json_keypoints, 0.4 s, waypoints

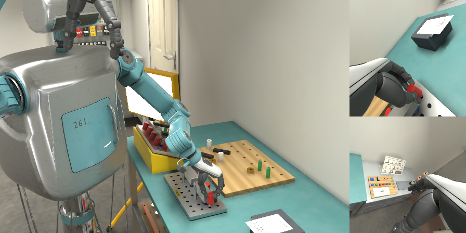R 453 -280 661, 0 0 -100, 100 0 0, 96, tips 15 -12 123, 21 106 124, 4 106 125. L 432 214 78, 0 0 -100, -79 -62 0, 14, tips 16 -33 124, 24 -62 125, 6 -61 126. Base. Camera 896 -704 767, -51 78 -37, 84 54 -2
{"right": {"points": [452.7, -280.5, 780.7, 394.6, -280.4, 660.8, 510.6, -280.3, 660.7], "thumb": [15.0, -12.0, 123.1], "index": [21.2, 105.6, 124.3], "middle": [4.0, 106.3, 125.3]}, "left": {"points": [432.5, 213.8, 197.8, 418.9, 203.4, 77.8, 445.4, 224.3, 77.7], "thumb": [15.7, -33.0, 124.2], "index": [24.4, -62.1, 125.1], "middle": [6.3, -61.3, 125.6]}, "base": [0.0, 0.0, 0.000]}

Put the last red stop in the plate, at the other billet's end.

{"right": {"points": [452.3, -280.4, 779.9, 394.3, -280.4, 660.0, 510.3, -280.4, 659.9]}, "left": {"points": [431.6, 215.2, 192.8, 423.8, 208.7, 72.8, 439.5, 221.1, 72.8], "thumb": [16.7, -50.0, 118.2], "index": [22.4, -54.1, 122.1], "middle": [5.3, -51.3, 120.6]}, "base": [0.1, 0.0, 0.000]}
